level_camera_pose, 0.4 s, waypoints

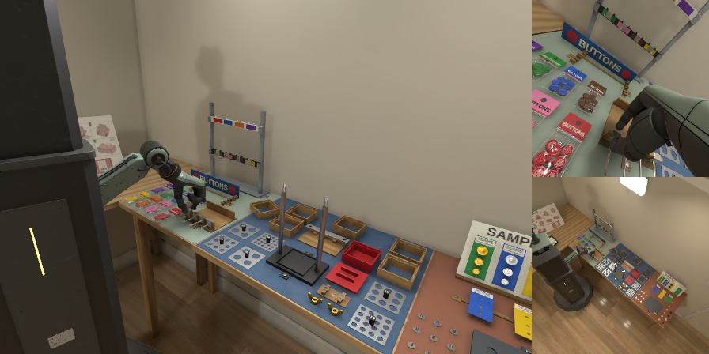R -256 504 959, 0 100 0, 69 0 72, 7, tips 20 38 149, 21 75 150, 7 52 90, -13 49 80. Base. Camera 552, 2 36 93, 100 -4 0
R436626490500600500569500572007t500500500i500500500m500500500r500500500 B500500500

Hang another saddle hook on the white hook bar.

R436627490500600500570500572003t500504500i500498500
